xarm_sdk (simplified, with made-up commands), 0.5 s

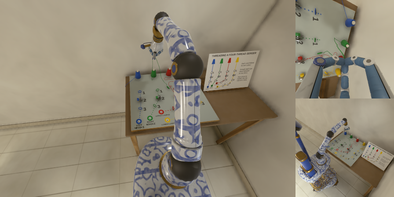R 706 18 1056, 39 4 -92, 89 -28 36, 0, tips 0 -6 135, 5 4 135, -6 4 135. Base. Head -6 51. Camera 15 142 1456, 62 -7 -78, -11 -99 0
arm.set_servo_cartesian([706.3, 17.8, 1056.4, 158.5, -8.1, 75.8])
arm.set_gripper_position(0)
arm.move_thumb(0.0, -5.9, 134.6)
arm.move_index(5.3, 3.7, 135.3)
arm.move_middle(-6.0, 3.9, 134.9)
base.move(0.0, 0.0, 0.0)
head.move(-6.5, 51.4)

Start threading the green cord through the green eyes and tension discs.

arm.set_servo_cartesian([711.1, 17.7, 1108.9, 156.6, -8.3, 76.1])
arm.set_gripper_position(1)
arm.move_thumb(0.0, 0.9, 130.4)
arm.move_index(-3.3, -2.5, 128.7)
arm.move_middle(2.3, -0.6, 128.6)
base.move(-0.1, 0.0, 0.0)
head.move(-6.4, 51.4)
